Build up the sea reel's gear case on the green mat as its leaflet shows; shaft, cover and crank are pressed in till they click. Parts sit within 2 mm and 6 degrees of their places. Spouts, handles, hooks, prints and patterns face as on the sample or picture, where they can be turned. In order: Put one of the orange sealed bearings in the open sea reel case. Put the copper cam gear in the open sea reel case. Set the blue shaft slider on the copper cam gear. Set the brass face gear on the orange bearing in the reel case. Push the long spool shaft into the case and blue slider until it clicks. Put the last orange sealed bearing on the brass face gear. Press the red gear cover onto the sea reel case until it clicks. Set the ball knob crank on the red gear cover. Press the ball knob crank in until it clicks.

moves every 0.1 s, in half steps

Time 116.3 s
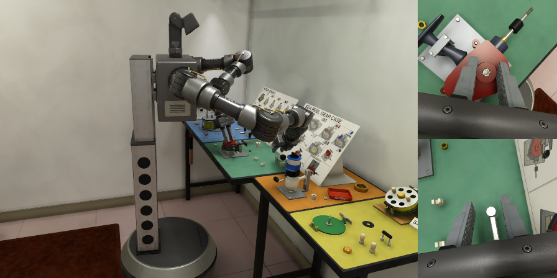C520 R590646619479574564595500531035e559587534 L532641635533590471434500425026e549546690

hold
R500512502 L500496500
R500522504 L500498500500500500512
R498532504
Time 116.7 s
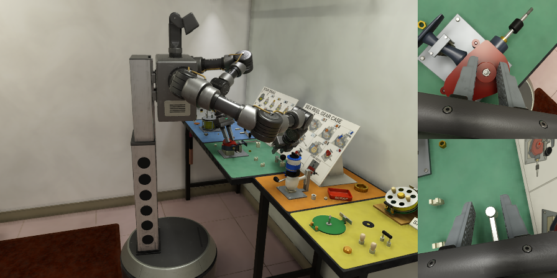C520 R590648620479574564595500531035e559587535 L532641635533590471434500425031e549546690

R500532504 L500500500
R498530502
R500522502
R500516500
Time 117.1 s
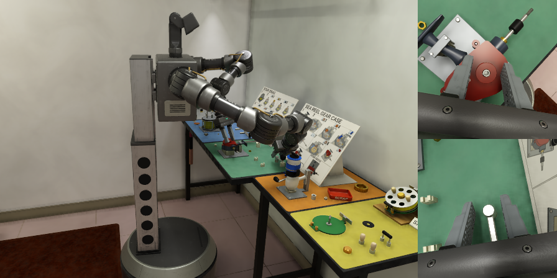C520 R590653620479574564595501531035e558590536 L532641635533590471434500425038e549546690

R500512500
hold
hold
hold
R500500500500500500466
